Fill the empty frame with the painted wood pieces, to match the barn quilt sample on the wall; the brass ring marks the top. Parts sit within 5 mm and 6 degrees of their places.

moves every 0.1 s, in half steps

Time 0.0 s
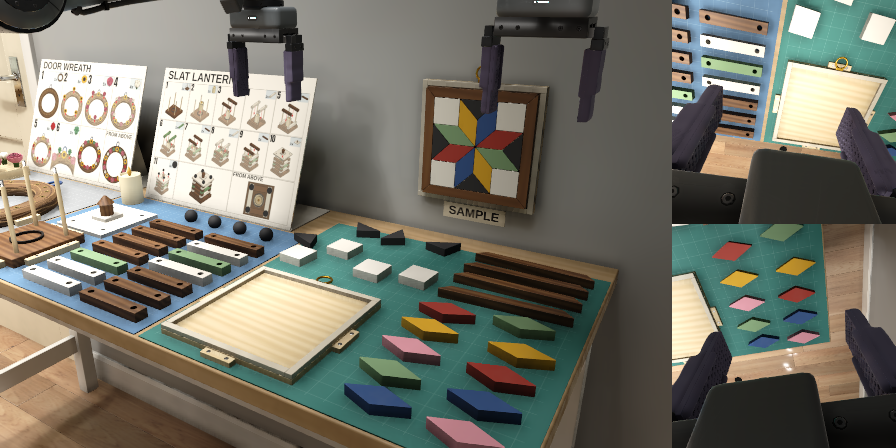C520 R555527414500600500584500446094e548433345 L473532483500600500584500446094e413492416

hold
L495508496
L487522492502500499500
L474546481
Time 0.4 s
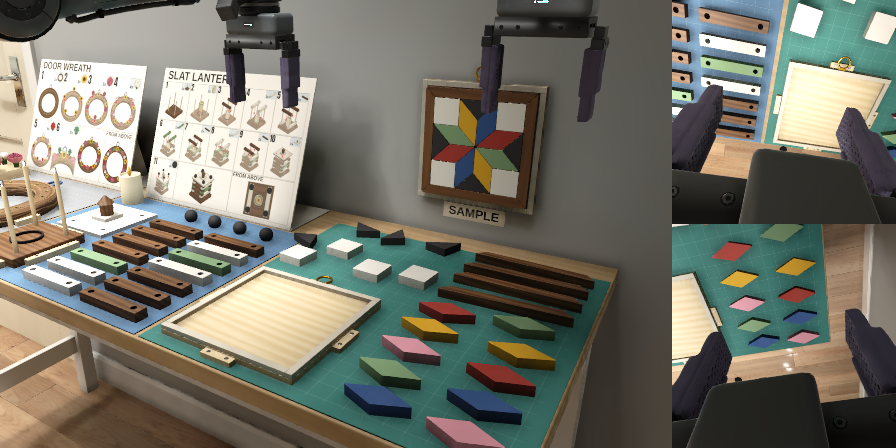C520 R555527414500600500584500446094e548433345 L471535481501600501584500446094e412494414

L457572466504500500500
L440588451506500498500
L427594435508502497500
L422590424508502497500
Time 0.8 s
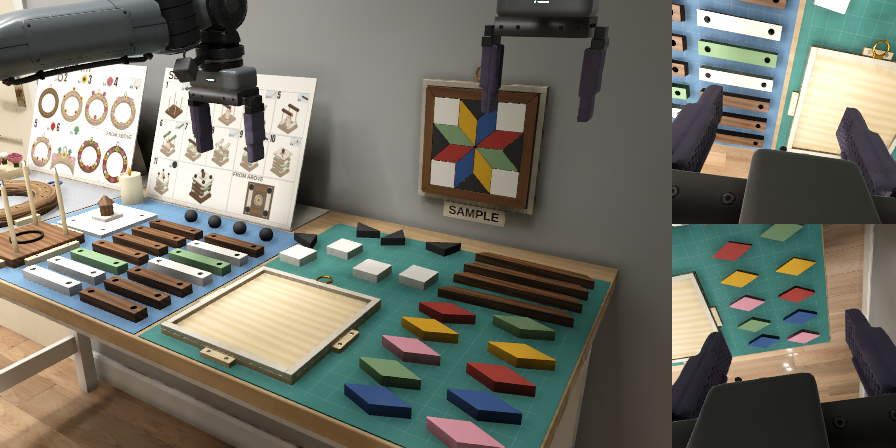C520 R555527414500600500584500446094e548433345 L456555469502600506584502446094e398509401

L420582414505502497500
L421568408505504497500
L421556401505506497500
L423542395505506497500
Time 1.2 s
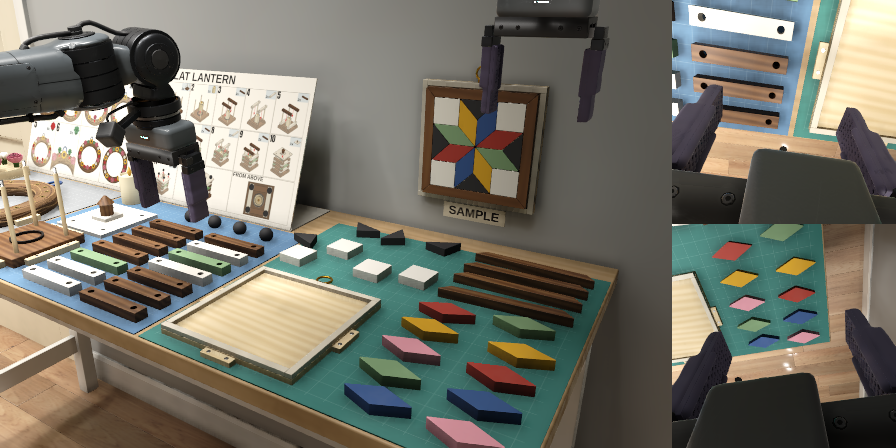C520 R555527414500600500584500446094e548433345 L439569448505599510582502443094e378520379

L425528391505508497500
L433514396502508496500
L444504406502508496500
L460498428502506496500
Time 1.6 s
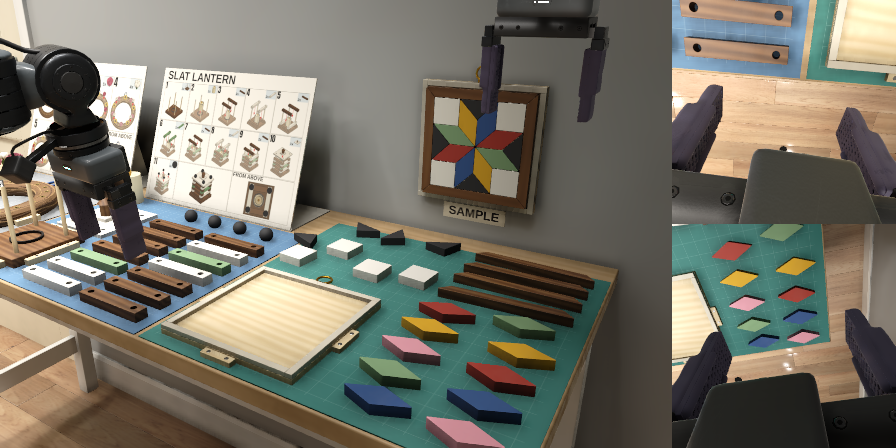C520 R555527414500600500584500446094e548433345 L425571425509599513579501438094e357519357

L474496453501504497500
L488496477
hold
L500500500
hold
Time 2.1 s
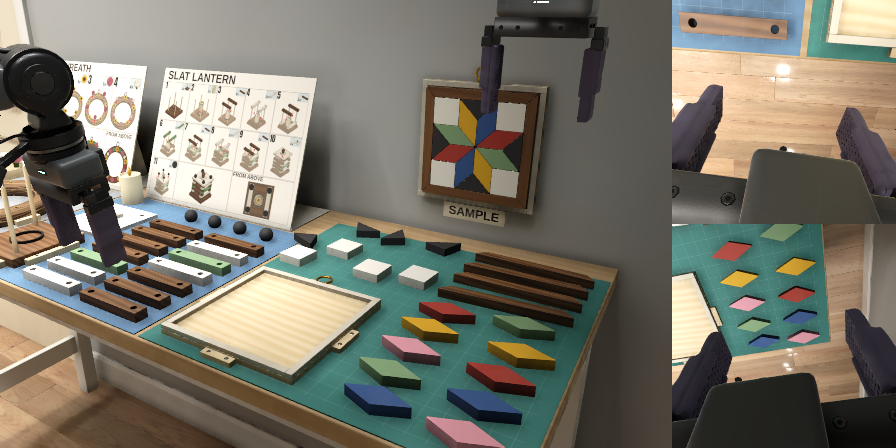C520 R555527414500600500584500446094e548433345 L422570421510599513578500437094e351517352

hold
R499502498
R500510493500496500500
R499524484499492503500
R496538472499488506500
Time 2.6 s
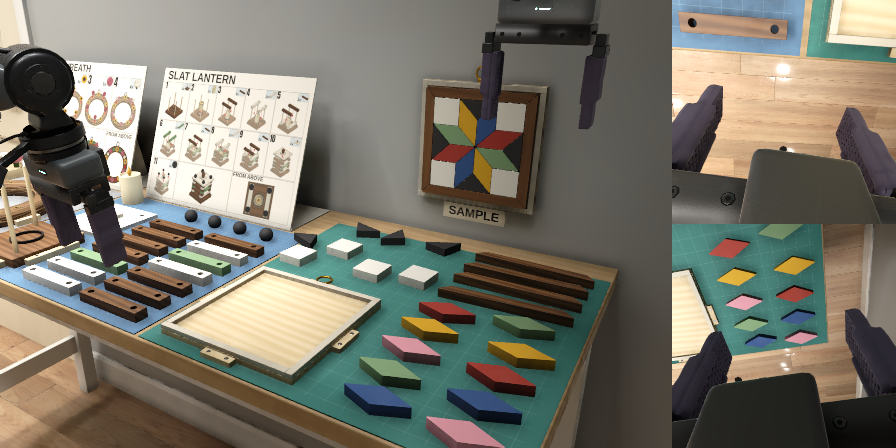C520 R555530412499600500586501449094e549434344 L422570421510599513578500437094e351517352

R493552459500482507500e517534467
R491564446501476509500e521542455
R488576434502474511500e522544445
R487582420502470511500e521548436
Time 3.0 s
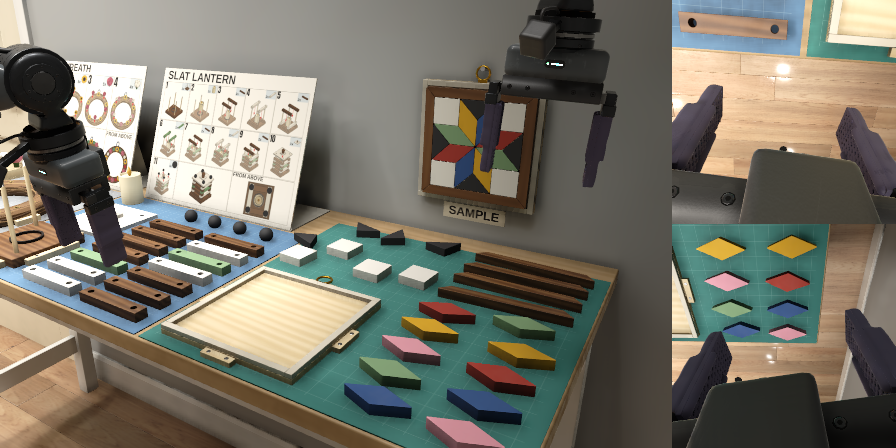C520 R553544400493600499593507464094e553443335 L422570421510599513578500437094e351517352

R481584408502466511500e519554426
R479584397505464511500e517550413
R477582384507464510500e513546403
R472576373507462510500e508538395
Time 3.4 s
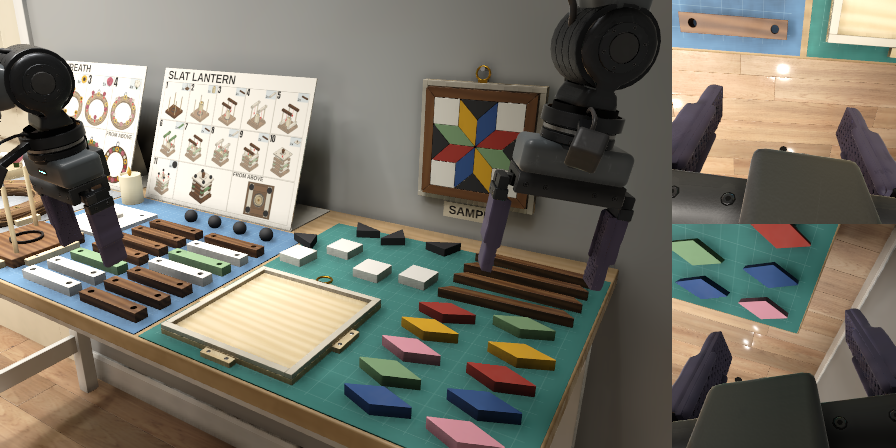C520 R549563377485599499598515491094e557454316 L422570421510599513578500437094e351517352

R470568365507460507500e502530389
R471558356508460505500e496520383
R472544354508460505500e490504382
R473530351507458500500e485490386
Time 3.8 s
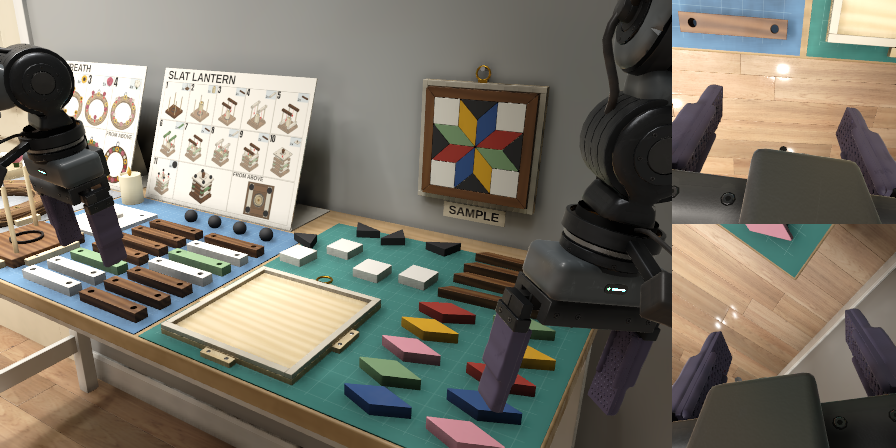C520 R542576346481598499596519523094e556458291 L422570421510599513578500437094e351517352

R474516357506460498500e483476392
R477504372505468497500e480468406
R479496394506476494500e479464420 L500500500
R483490415505484492500e481462438
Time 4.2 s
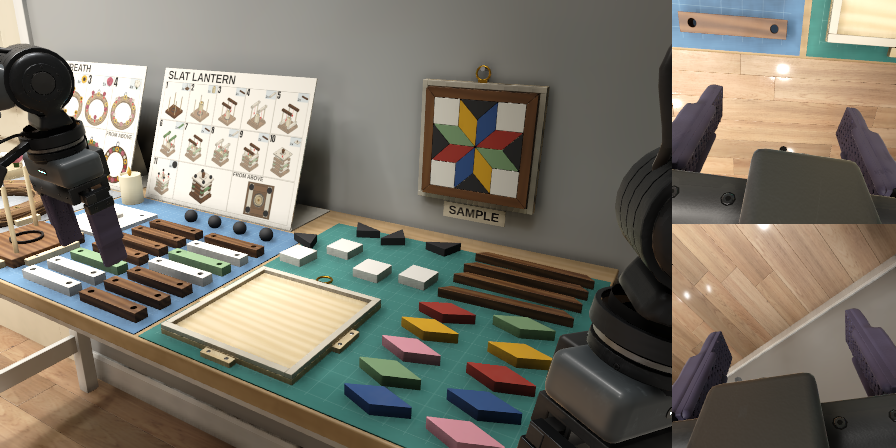C520 R537577317484599499587514547094e552452269 L422570421510599513578500437094e351517352

R486484435503492493500e483464452
R492480448502496492500
R494480454502496492500
R496478460502496492500
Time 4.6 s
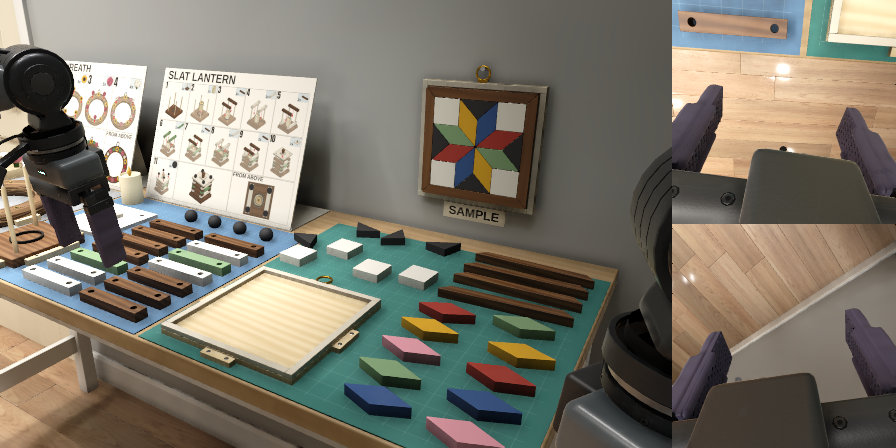C520 R535573304491600500585508552094e549443260 L422571421510599513578500437094e351517352

R498476463502496492500
R499478469502494492500
R500480474500494493500e497468495
R500482481498496494500e500474500
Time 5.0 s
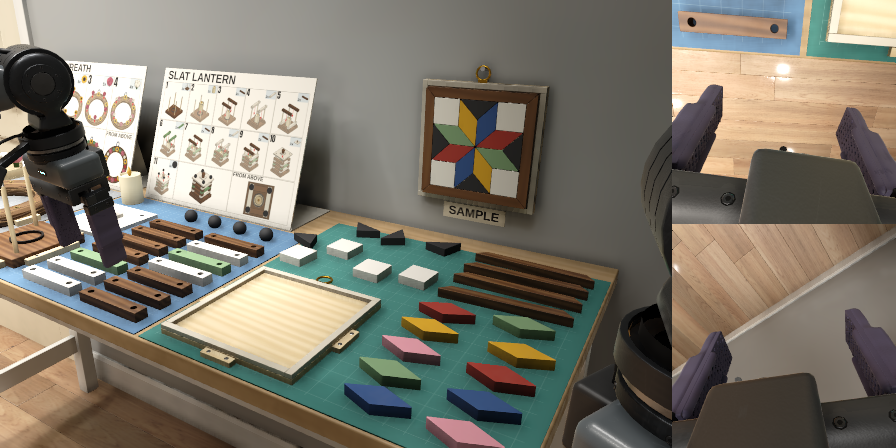C520 R534568297497600501583502555094e547435257 L422571421510599513578500437094e351517352

R499486487500498496500e500478500
R500488493501498497500e500482500
R500492493499498498500
hold
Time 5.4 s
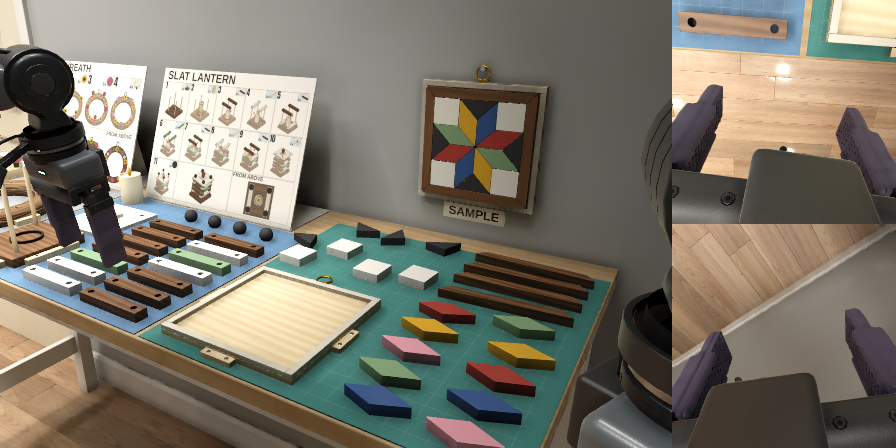C520 R534565295500600500582500557094e547431257 L422571421510599513578500437094e351516352

hold
hold
B502501500
B508504500
B517508500
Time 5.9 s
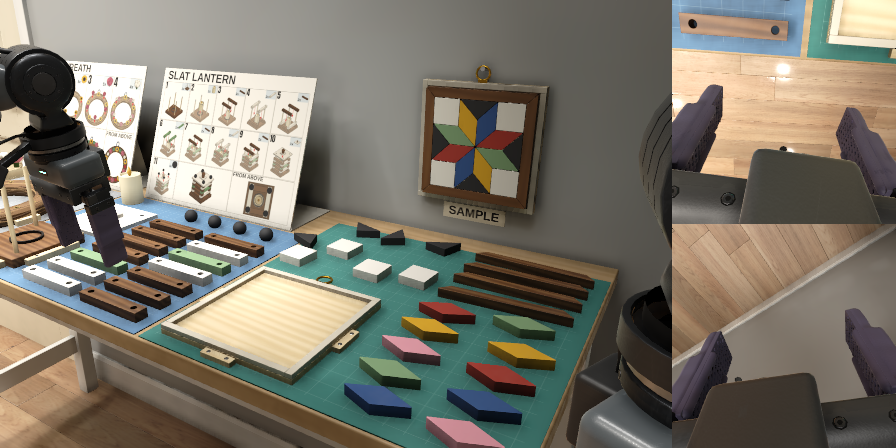C520 R534565296500600500582500557094e547431259 L423571422510599512578500437094e351516353

B526512501
B534515501
B541518501
B547522501
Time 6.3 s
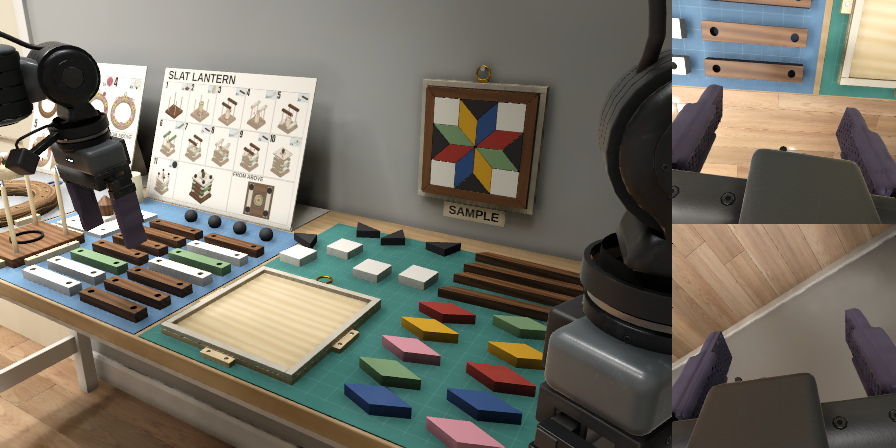C520 R537565312500600500582500557094e550431275 L425571438510599513578500438094e353516369

B552524501
B556526501
B559527502
B561528502
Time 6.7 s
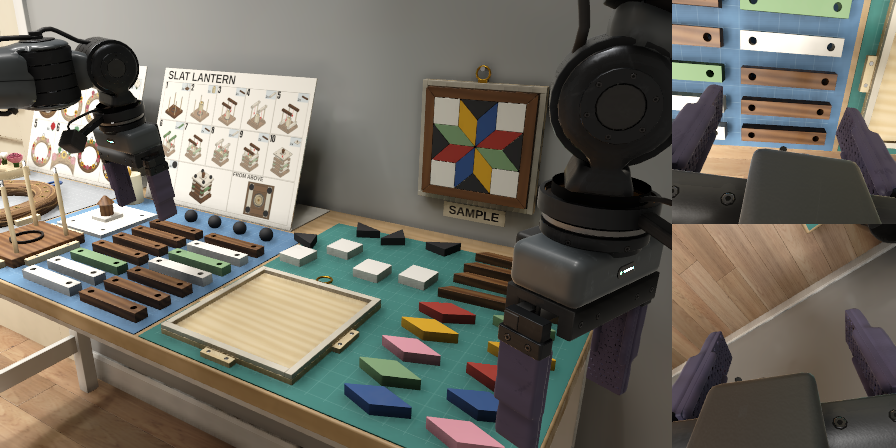C520 R541565340500600500582500557094e553431302 L428571465510599513578500438094e357516396

B560527501
B559527501
B556526501
B553524501
